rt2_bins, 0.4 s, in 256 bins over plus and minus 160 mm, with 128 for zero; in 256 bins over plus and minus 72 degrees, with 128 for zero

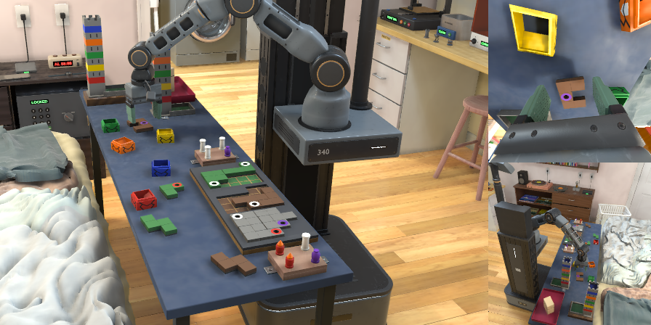R -122 -513 54, 0 0 -100, 28 -96 0, 72. Base. Camera 1620 -698 707, -87 25 -42, 26 96 3

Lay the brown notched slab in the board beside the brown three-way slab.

0 125 127 127 128 128 127 60 128 128 128
